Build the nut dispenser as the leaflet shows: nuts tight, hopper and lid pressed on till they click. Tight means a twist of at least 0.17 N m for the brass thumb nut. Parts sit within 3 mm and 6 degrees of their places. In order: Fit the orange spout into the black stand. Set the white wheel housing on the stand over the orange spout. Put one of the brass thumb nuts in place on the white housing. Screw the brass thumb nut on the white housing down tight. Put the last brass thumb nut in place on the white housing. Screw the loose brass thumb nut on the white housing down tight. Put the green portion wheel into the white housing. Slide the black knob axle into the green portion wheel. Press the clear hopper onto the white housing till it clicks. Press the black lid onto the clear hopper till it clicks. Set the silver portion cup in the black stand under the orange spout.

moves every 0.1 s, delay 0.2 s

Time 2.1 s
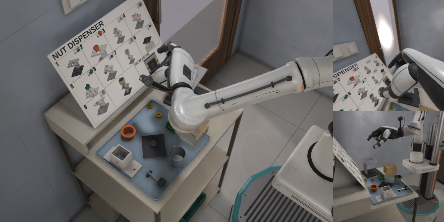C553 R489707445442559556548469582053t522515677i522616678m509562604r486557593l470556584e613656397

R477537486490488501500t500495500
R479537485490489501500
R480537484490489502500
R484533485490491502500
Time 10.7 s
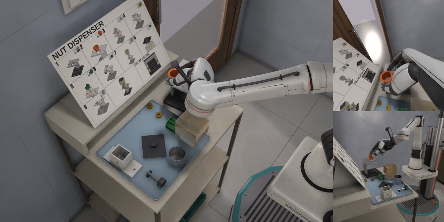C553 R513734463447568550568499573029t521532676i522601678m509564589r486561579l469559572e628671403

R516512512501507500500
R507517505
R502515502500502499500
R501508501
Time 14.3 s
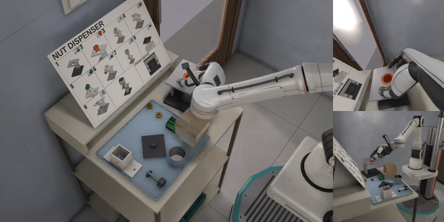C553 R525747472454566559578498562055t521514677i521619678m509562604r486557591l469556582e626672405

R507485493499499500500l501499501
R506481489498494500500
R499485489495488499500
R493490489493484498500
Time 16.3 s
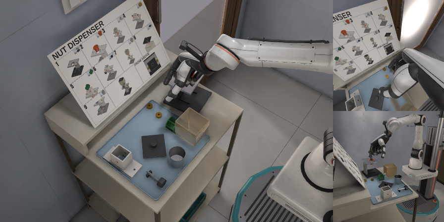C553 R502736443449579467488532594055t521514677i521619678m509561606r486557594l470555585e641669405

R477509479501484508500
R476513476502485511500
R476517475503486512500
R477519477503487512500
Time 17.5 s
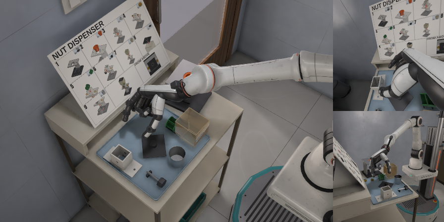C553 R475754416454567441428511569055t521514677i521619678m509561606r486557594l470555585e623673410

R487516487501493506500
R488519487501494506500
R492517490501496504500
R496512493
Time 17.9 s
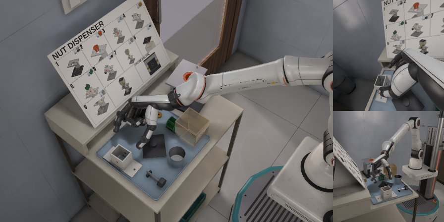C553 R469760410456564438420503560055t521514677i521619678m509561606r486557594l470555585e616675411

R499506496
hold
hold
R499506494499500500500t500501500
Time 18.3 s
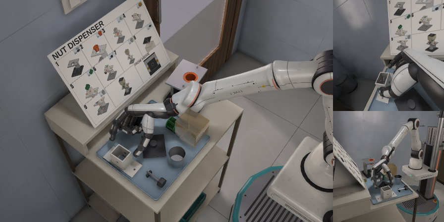C553 R466765407456563437418500557055t521514677i521619678m509561606r486557594l470555585e611677411

R498512489498499500500t500505500i500496500
R497514490
R498509495t500505500i500496500
R499506496t500504500i500495500
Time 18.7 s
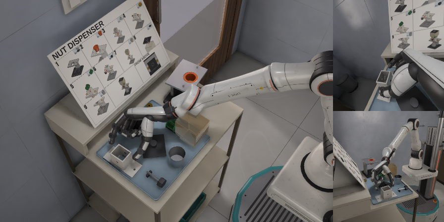C553 R466768404456563435418501557053t522515677i521618678m509561606r486557594l470555585e609678411

R499505497t500505500i500494500m500500499r500500499l500500499
R499503498t500501500i500498500m500501500r499500500l500501500
R500501499t500504499i500495499
Rt500499500i500501500m500500501r500500501l500500501
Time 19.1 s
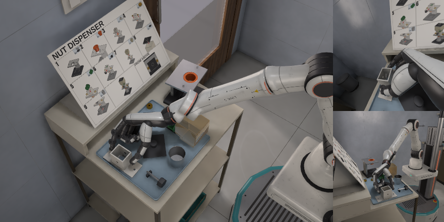C553 R464772402456562435417501556044t522521677i521611678m509562605r486557594l470555584e607679411

Rt500499500
hold
hold
Rt500504500i500497500
Rt500506500i500495500
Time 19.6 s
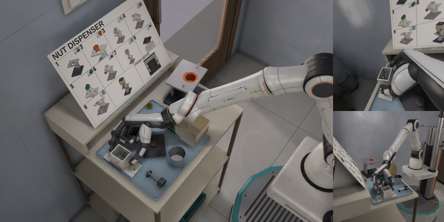C553 R464773402456562435418501557044t522522676i521611678m509562606r486557594l469555585e606680411

Ri500495500
Rt500505500i500494500
Rt500504500i500494500
Rt500504500i500498500
Ri500495499m500500499r500500499l501500499
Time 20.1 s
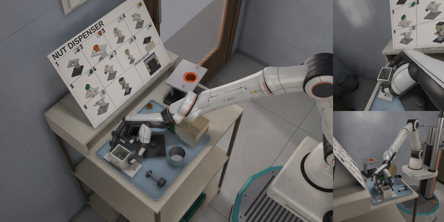C553 R464773402456562435418501557035t522527677i522606678m509562606r486557594l469555585e606680411

Rt500511498i501488497m500500496r500500496l501501496
Rt501518497i502480496m500499495
Rt501520496i502480496m500500495r500500496l501501496
Rt501521496i502480496m500500495r500500496l501501496
Rm500500495r500500496
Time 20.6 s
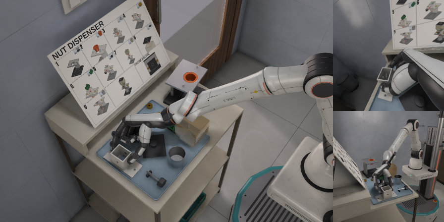C553 R464773402456562435418501557032t522529677i522603678m509561601r486557590l470556581e606680411

Rm500500496r500501496l500501497
Rm500500496r500501496l500501497
Rm500500496r500501496l500501497
R501497500m500500496r499501496l500501497
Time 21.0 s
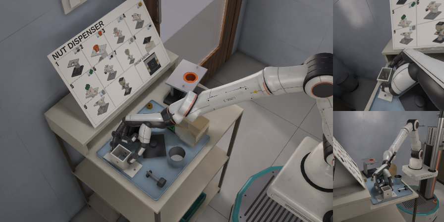C553 R464773402456562435418501557032t522529677i521603678m509562595r486558585l470558576e606680411

R501487500
R503476501500501500500m500502497r499502498l500501498
R509472508499504498500
R515473515499507495500
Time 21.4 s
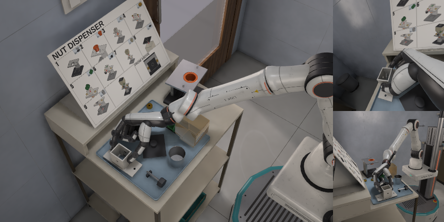C553 R464768402456562435418501557032t521529677i521603678m509562591r486559581l469559573e609678411

R517475518498508495500r500502499
R518476518498508495500
R518479518499507495500
R518478518499507495500
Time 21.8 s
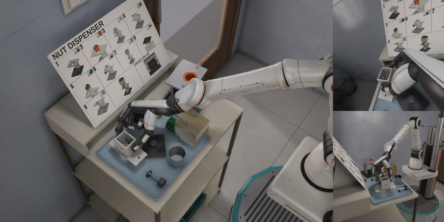C553 R470759408453563438425508565032t521529677i521603678m509564589r486561580l469560573e617675410

R518478519498507494500
R519477520498507494500
R521476522499508494500
R524473525498510493500
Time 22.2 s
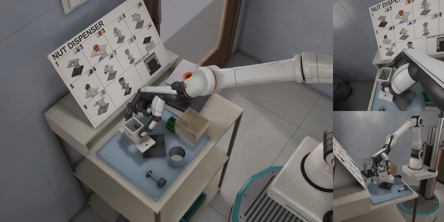C553 R478749418451566443435516574032t521529677i521603678m509564589r486561580l469559573e629671408

R528470530498511491500
R531470534498512490500
R532474534498513491500
R529480529500514494500
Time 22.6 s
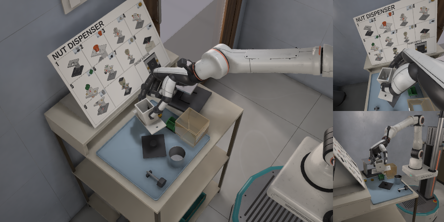C553 R489737431450570450451525584032t521529677i521603678m509564589r486561580l469559573e639669406

R526486524503515498500
R523490520505516501500
R522493519505517502500
R522495518505517502500
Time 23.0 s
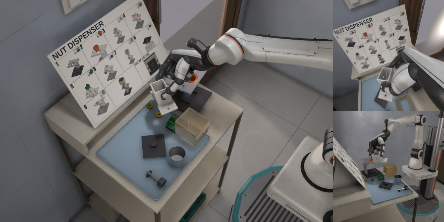C553 R500730444442573464473524593032t521529677i521603678m509564589r486561580l469559573e648669403

R522497518506517502500
R522498518506517502500
R521499519506517502500
R521500519506518502500
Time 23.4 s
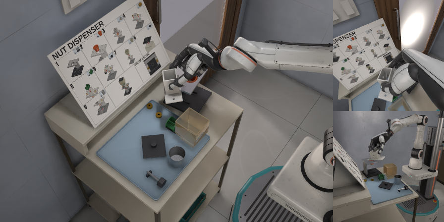C553 R509729453432572487497515599032t521529677i521603678m509564589r486561580l469559573e656669401

R521501519505517503500
R521501520505517503500
R521501520506518502500
R520501520506518502500
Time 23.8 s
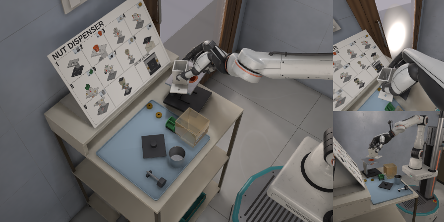C553 R517728462428569508519508598032t521529677i521603678m509564589r486561580l469559573e659670400

R519503519506517503500
R513511513505514502500
R506518506503511501500
R502518502
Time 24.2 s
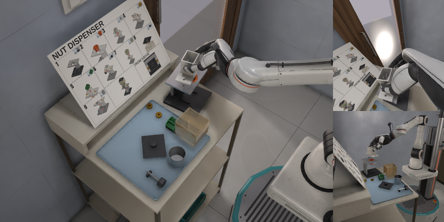C553 R525729472430563534544500590032t521529677i521603678m509564589r486561580l469559573e657669401

R501514501
R502507500
hold
hold
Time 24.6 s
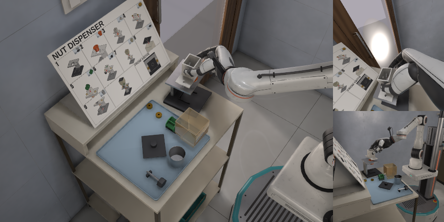C553 R526735473432562538548500588032t521529677i521603678m509564589r486561580l469559573e654669402

hold
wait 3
R500500501500501500500
R500503501500501501500
R500505500500501501500
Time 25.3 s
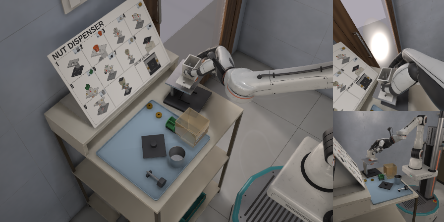C553 R526735473432562538548500588032t521529677i521603678m509564589r486561580l469559573e654669402

R501504500
R501504500
R501505501
R501505501
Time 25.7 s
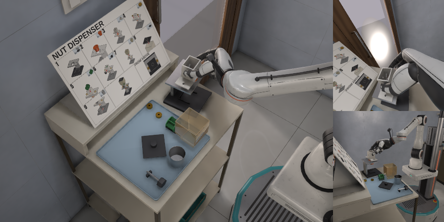C553 R525737473432562539549500587032t521529677i521603678m509564589r486561580l469559573e652669402

R501504500
R501503500
R501503500
R501503500
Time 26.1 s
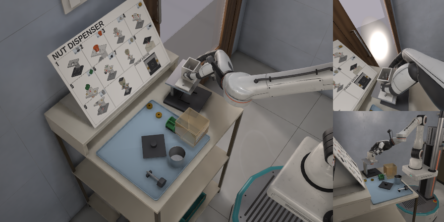C553 R525739473432562539549500587032t521529677i521603678m509564589r486561580l469559573e651669403

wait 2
Rt502515497i502486498
Rt500504499i500496499
Rt500499500i500501500
Rt500499500i500501500
Rt500498500i500501500
Rt500498500i500502500
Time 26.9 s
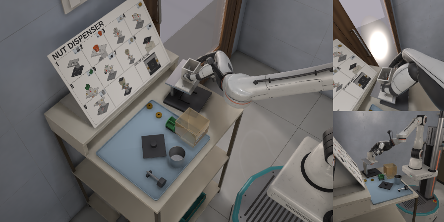C553 R525740473432562539549500587035t522527677i521605678m509564589r486561580l469559573e651669403

Rt500494500i500506500m500499503r500499502l500499502
Rt500493500i500508500m500499508r500496505l501497504
Rm500498510r500496506l501496506
Rm500499510r500498508l501498507
Rm500500508
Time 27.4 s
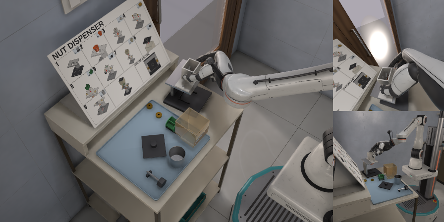C553 R525740473432562539549500587045t521521677i521612678m509562595r486558584l469557576e651669403

Rr500500506l501500505
R502498500r500500503
R508490496m500500501r500500503
R513481493l500500501
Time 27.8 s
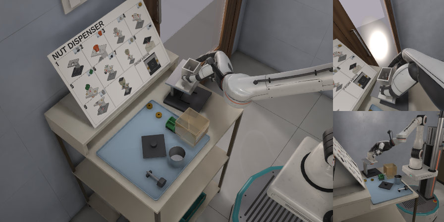C553 R525740473432562539549500587047t521520677i521613678m509562605r486557592l470555583e651669403

R516477492
R514480493
R508489496
R502497499
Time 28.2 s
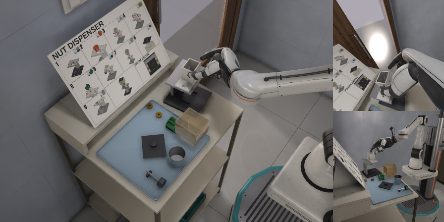C553 R531733470432562539549500587047t521520677i521613678m509562605r486557594l470555584e658670402

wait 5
R500499500
hold
hold
R499499500t500501500i500499500
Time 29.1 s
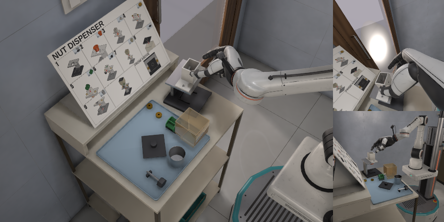C553 R532731469432562539549500587047t522520677i521613678m509562605r486557594l470555584e661670401

R492495494499500499500t500507500i500494500
R484490487499499497500t500512500i500488500
R476487483497498492500t500512500i500488500
R470489482494497487500t500510500i500488500
R465498484493495484500t500500499i500498500
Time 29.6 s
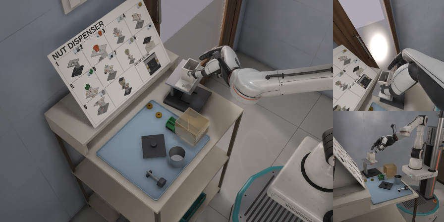C553 R528729467433564538549500587037t522526677i521607678m509562605r486557594l470555584e658669402

R462507488493495483500t500506499i501492499m500500498r500500498l501500498
R464514491493495484500t500502500i500497500m500500501r500500501l501500500
R466519492493495484500m500500501r500500501
R470524494493495484500t500498500i499501500r500500501l500500501
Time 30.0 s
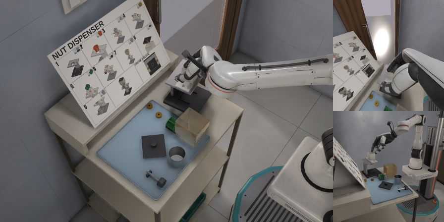C553 R512730458451583527544496590022t522535676i522596678m509562604r486557593l470555583e633670404

R472527495493495485500t500506499i500492498m500500498r500500498l500500499
R473529495493495485500t500501500i500499500m499500500r500501500l500500501
R475530495493495485500t500503500i500497500r500501500l501500500
R480533496493495485500t500509498i501491498m500501497r500501497l500501497
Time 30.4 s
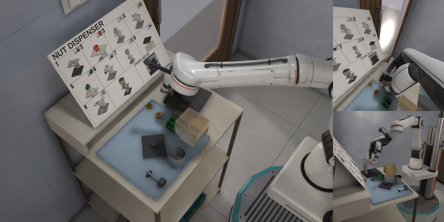C553 R501740454470594516538496593020t522536676i522594677m509561605r486557593l470555584e615675405

R485535498493495484500t500499501i500502501m500501501r500499500l500501500
R491536499493495485500t500497501i499505501r500499501l500500501
R496537500494496486500
R501533501495497489500
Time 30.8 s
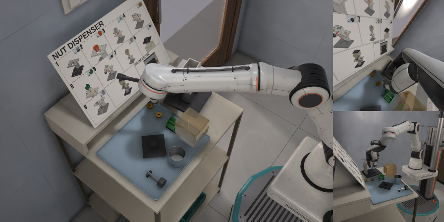C553 R493757451498600504530497595014t522541676i522591678m509562604r486557592l470556583e591690408

R502527501497498493500
R502518500498499497500
R502512499i500501500
hold
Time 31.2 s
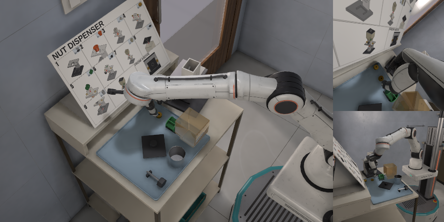C553 R493770451513599498526499597020t521538677i522595678m509562606r486557593l470556584e584696409

R501500500
hold
hold
R501500500t500502500i500498500
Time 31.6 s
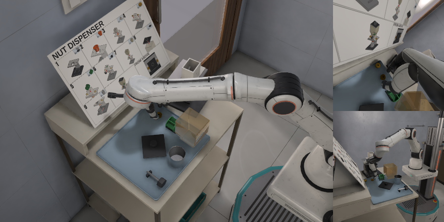C553 R493773451513599497526499597020t521538676i522595678m509562606r486557593l470556584e583697410

R501502501t500510498i501490498m499499497r500501498l500500498
R502504502500500501500t500502500i500497500m499499500r500501500l501500500
R502505502t501509498i502491498m500500497r500500498l500500498
R502504502t500496501i500504501m500500502r500500501l500500501
R501504501
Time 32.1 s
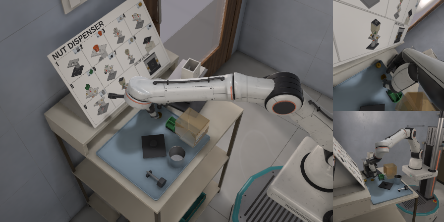C553 R493775452513599497526500597011t522543676i523589677m508561604r486557593l470556584e584697410

R501504500
R502505500
R502505500
R501504500
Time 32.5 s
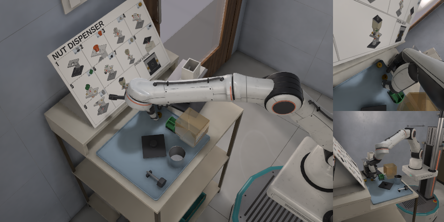C553 R493777452513599497526500597015t521540676i523592678m508562606r486557593l470556584e583697410

R501503500
hold
R502500500
hold
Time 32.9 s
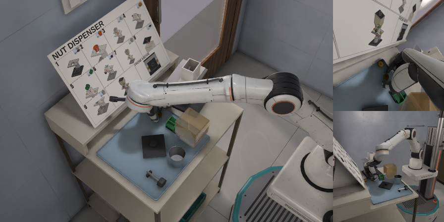C553 R494779452513599497526500597016t521540676i523592678m508562606r486557593l470556584e583697410

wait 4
R501500500t500505500i500496500
R501501501
Rt500505500i500495500
Rt500504500i500494500
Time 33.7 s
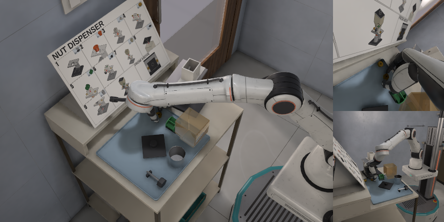C553 R494779452513599497526500597015t521541677i523592678m508562606r486557593l470556584e583697410

Rt500504500
R502501499t500499500i501493499
Rt500503499i500495498m500500499
Rt501507498i501492497m500500496r500500497l501500497
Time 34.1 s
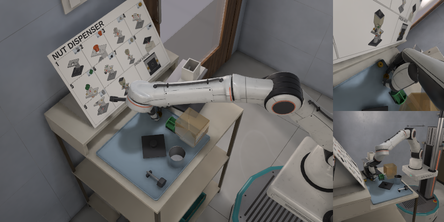C553 R494779452513599498526499597008t522546677i523588679m508561606r486557593l470556584e583697410

Rt501512497i500491497m501499495r500500496l501501496
Rm501500495r500500496
Rm501500495r500500496l501501496
R501500500m500500495r500500496
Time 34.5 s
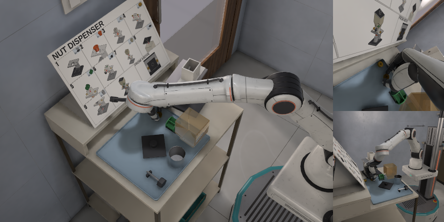C553 R494780452513599497526499597006t522546676i522586678m509561602r486557590l470556581e583697410

Rm500500496r500501496l500501497
Rm500500496r499501496l500501497
Rm500500496r499501496l500501497
R502498500t500510497m500500496r499501496l500501497
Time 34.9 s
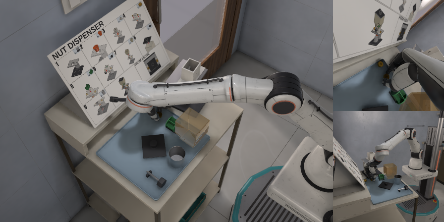C553 R494780452513599497526499597006t522546676i522586678m509562596r486558585l470558577e583697410

R502489500500499500500m500501496r500501497l500501497
R501478500500497500500
R501471499500491500500m500501498r500502498
R501469499500485500500
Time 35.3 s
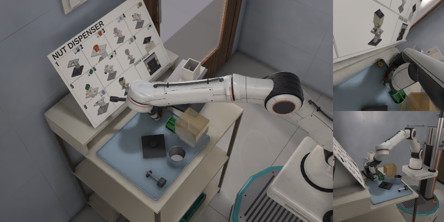C553 R494778452513599497525499597006t522547676i522586678m510562592r486559581l469559574e584696410

R501469499500483501500
R501470500500483501500
R502470500500482500500
R502470499500482500500
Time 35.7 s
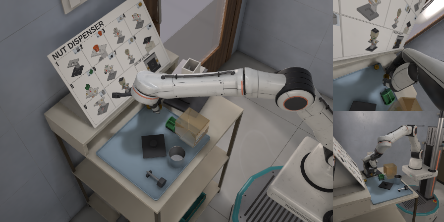C553 R494764452513599500503500600007t521547676i522586678m510563590r486560580l469559572e593688409

R501470499501482501500
R501470500500483501500
R502469500500483501500
R502469500500482501500
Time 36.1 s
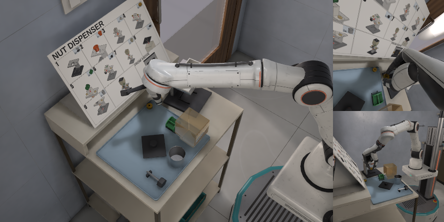C553 R494752452513599504475500597007t521547676i522586678m510563590r486560580l469559572e602682408

R503470500500483501500
R504471501500483501500
R508474502500483501500
R512478504500483501500
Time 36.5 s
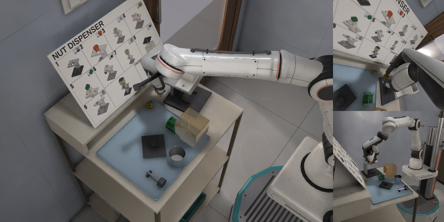C553 R494740452512599507453500588007t521547676i522586678m510563590r486560580l469559572e609678408

R518481507500482501500
R522485508500482501500
R525491509499483501500
R525497509499483501500
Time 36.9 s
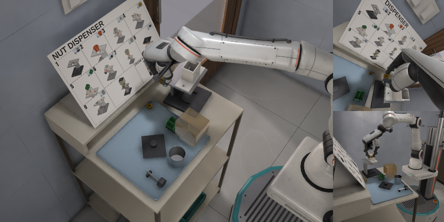C553 R499730454510599510428500569007t521547676i522586678m510563590r486560580l469559572e623672408

R524504510500483501500
R524510510500483501500
R524514510500483500500
R522516509500483500500
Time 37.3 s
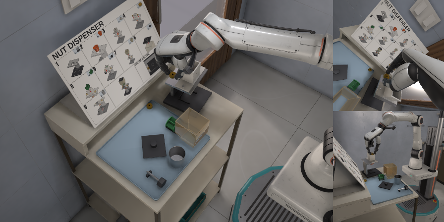C553 R509731458507599512412500547007t521547676i522586678m510563590r486560580l469559572e636670407

R514518506500487501500t499509497m499501499r499501499
R508520503500492500500
R503518501499496500500
R501512500499499500500
